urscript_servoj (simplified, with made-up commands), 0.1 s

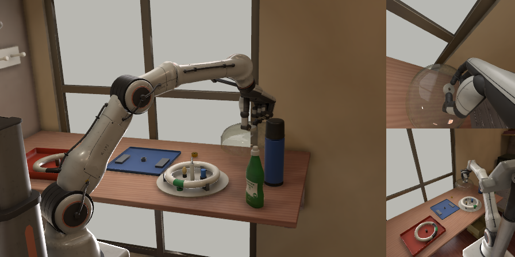R joints 25 34 59 -7 61 -33, 774 -283 896, -1 0 -100, 98 -21 -1, 16, tips 24 40 155, 25 90 156, 9 64 89, -15 61 80, -31 59 73. Torso joints 278. Base. Camera -749 -806 1433, 85 43 -31, 44 -90 -3
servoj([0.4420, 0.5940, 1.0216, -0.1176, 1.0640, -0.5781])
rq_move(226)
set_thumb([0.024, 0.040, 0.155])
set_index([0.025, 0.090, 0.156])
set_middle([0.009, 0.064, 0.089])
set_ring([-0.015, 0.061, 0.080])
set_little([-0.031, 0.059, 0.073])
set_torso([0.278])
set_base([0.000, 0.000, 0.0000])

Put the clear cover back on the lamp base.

servoj([0.4422, 0.6064, 0.8970, -0.1740, 1.2010, -0.5997])
rq_move(254)
set_thumb([0.025, 0.054, 0.149])
set_index([0.027, 0.076, 0.150])
set_middle([0.009, 0.064, 0.088])
set_ring([-0.015, 0.062, 0.079])
set_little([-0.031, 0.059, 0.072])
